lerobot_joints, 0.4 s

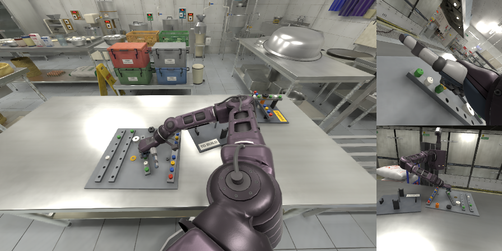R joints 64 74 -90 109 126 -25 -62, 439 -189 35, 15 29 -95, 45 83 32, 0, tips 103 20 37, 17 31 58, 4 34 54, -8 31 49, -17 32 45. Torso joints 610. Base. Head -52 44. Camera 101 -68 535, 44 -57 -70, -79 -61 0
{"j1.pos": 64.3, "j2.pos": 73.9, "j3.pos": -89.9, "j4.pos": 109.2, "j5.pos": 126.2, "j6.pos": -24.7, "j7.pos": -62.5, "grip.pos": 0, "thumb_x.pos": 103.1, "thumb_y.pos": 20.1, "thumb_z.pos": 36.9, "index_x.pos": 17.0, "index_y.pos": 30.8, "index_z.pos": 57.7, "middle_x.pos": 4.1, "middle_y.pos": 33.7, "middle_z.pos": 53.7, "ring_x.pos": -8.2, "ring_y.pos": 31.5, "ring_z.pos": 49.3, "little_x.pos": -17.3, "little_y.pos": 31.8, "little_z.pos": 45.4, "t1.pos": 610.3, "forward.pos": 0.0, "left.pos": 0.0, "turn_left.pos": 0.0, "pan.pos": -52.1, "tilt.pos": 44.1}

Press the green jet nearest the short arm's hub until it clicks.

{"j1.pos": 61.8, "j2.pos": 73.1, "j3.pos": -89.0, "j4.pos": 107.6, "j5.pos": 127.9, "j6.pos": -24.2, "j7.pos": -65.7, "grip.pos": 0, "thumb_x.pos": 102.9, "thumb_y.pos": 20.2, "thumb_z.pos": 36.7, "index_x.pos": 16.9, "index_y.pos": 32.2, "index_z.pos": 56.4, "middle_x.pos": 4.1, "middle_y.pos": 33.0, "middle_z.pos": 54.2, "ring_x.pos": -8.3, "ring_y.pos": 31.3, "ring_z.pos": 49.2, "little_x.pos": -16.8, "little_y.pos": 32.3, "little_z.pos": 45.4, "t1.pos": 610.3, "forward.pos": 0.0, "left.pos": -0.1, "turn_left.pos": 0.0, "pan.pos": -52.1, "tilt.pos": 44.1}
